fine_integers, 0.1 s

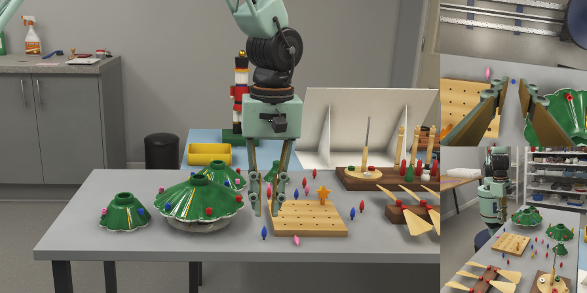R 662 -236 94, 0 0 -100, -57 82 0, 25. Base. Camera -134 -677 513, 78 55 -30, 58 -81 1
66198,-23628,9406,-9427,29963,45,2503,0,0,0

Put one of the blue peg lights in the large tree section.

66251,-23543,7606,-9434,29966,12,2501,6,0,-4
